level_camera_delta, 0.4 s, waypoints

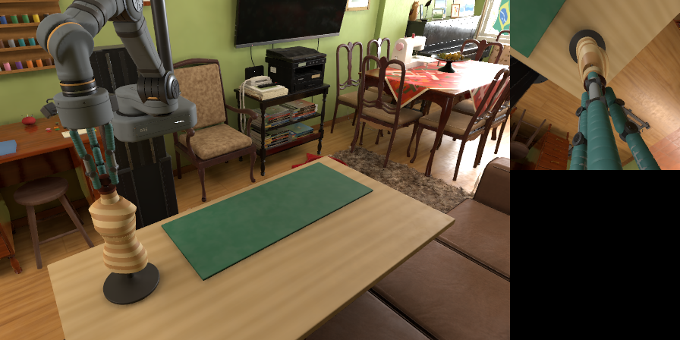R -347 385 648, 2 100 -2, 51 -3 -86, 27. Base. Camera 1526, 0 49 87, 100 1 0

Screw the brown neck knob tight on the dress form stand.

R499500500501587498494 B500500500
